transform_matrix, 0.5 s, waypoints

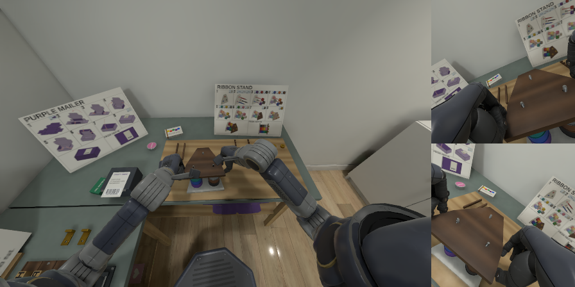R 434 -95 144, -1 20 -98, 99 12 2, 11, tips 12 28 124, 15 65 125, 7 43 73, -10 41 65, -21 40 59. L 443 69 143, 24 -20 -95, -97 -8 -23, 0, tips 21 -44 80, 17 -51 125, 6 -44 75, -10 -40 66, -23 -38 59. Base. Camera 112 -12 641, 67 -10 -73, -15 -99 0
right matrix: -0.121 0.993 -0.008 0.434 0.973 0.120 0.196 -0.095 0.195 0.016 -0.981 0.144; gripper: 0.011; thumb: 0.012 0.028 0.124; index: 0.015 0.065 0.125; middle: 0.007 0.043 0.073; ring: -0.010 0.041 0.065; little: -0.021 0.040 0.059
left matrix: 0.031 -0.970 0.243 0.443 -0.976 -0.081 -0.200 0.069 0.213 -0.231 -0.949 0.143; gripper: 0.000; thumb: 0.021 -0.044 0.080; index: 0.017 -0.051 0.125; middle: 0.006 -0.044 0.075; ring: -0.010 -0.040 0.066; little: -0.023 -0.038 0.059
base: 0.000 0.000 0.000

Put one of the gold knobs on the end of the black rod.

right matrix: -0.129 0.992 -0.010 0.430 0.971 0.129 0.203 -0.112 0.203 0.016 -0.979 0.166; gripper: 0.013; thumb: 0.015 0.028 0.124; index: 0.015 0.066 0.125; ring: -0.010 0.041 0.066; little: -0.021 0.039 0.059
left matrix: 0.020 -0.971 0.239 0.443 -0.974 -0.073 -0.213 0.086 0.224 -0.228 -0.947 0.165; index: 0.017 -0.048 0.125; ring: -0.010 -0.041 0.066
